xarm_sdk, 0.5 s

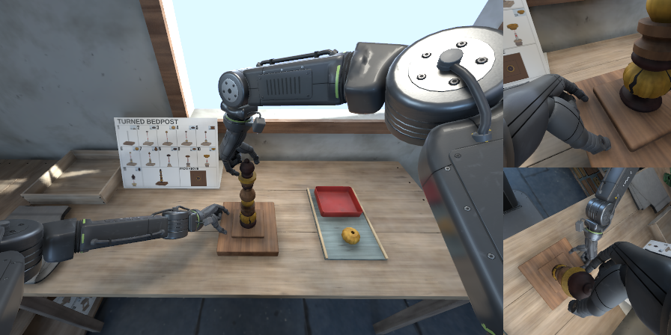R 518 17 1088, 11 -48 -87, -21 84 -49, 32, tips 12 9 104, 13 69 105, 6 37 62, -9 34 53, -18 32 48. L 522 94 825, -2 -58 -82, -100 4 0, 43, tips 15 -1 105, 14 -77 106, 5 -36 61, -8 -34 55, -18 -33 49. Base. Head 0 42. Camera 137 1 1433, 74 0 -67, 0 -100 0
right.set_servo_cartesian([518.4, 16.8, 1087.9, -150.6, -0.4, -166.1])
right.set_gripper_position(337)
right.move_thumb(12.3, 8.5, 104.3)
right.move_index(12.5, 69.3, 105.2)
right.move_middle(5.7, 36.9, 61.7)
right.move_ring(-8.7, 34.2, 52.7)
right.move_little(-18.0, 32.4, 48.4)
left.set_servo_cartesian([522.1, 93.6, 824.6, -179.7, -35.1, -92.2])
left.set_gripper_position(450)
left.move_thumb(14.8, -1.2, 104.5)
left.move_index(13.9, -76.5, 106.0)
left.move_middle(5.1, -36.4, 61.2)
left.move_ring(-7.9, -34.3, 54.5)
left.move_little(-18.1, -33.4, 49.1)
base.move(0.0, 0.0, 0.0)
head.move(0.0, 42.1)

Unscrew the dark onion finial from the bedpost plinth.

right.set_servo_cartesian([522.9, 15.2, 1087.1, -150.9, 0.4, -240.5])
right.set_gripper_position(333)
right.move_thumb(12.4, 8.6, 104.3)
right.move_index(12.6, 69.1, 105.2)
right.move_middle(5.7, 37.1, 62.1)
right.move_ring(-8.7, 34.2, 54.7)
right.move_little(-17.6, 32.5, 49.0)
left.set_servo_cartesian([521.9, 93.7, 822.2, -179.9, -35.0, -92.0])
left.set_gripper_position(463)
left.move_thumb(13.1, -0.5, 104.3)
left.move_index(12.9, -77.4, 105.4)
left.move_middle(5.1, -36.4, 61.3)
left.move_ring(-7.9, -34.3, 54.7)
left.move_little(-18.0, -33.4, 49.1)
base.move(-0.1, 0.2, 0.0)
head.move(-0.1, 42.1)
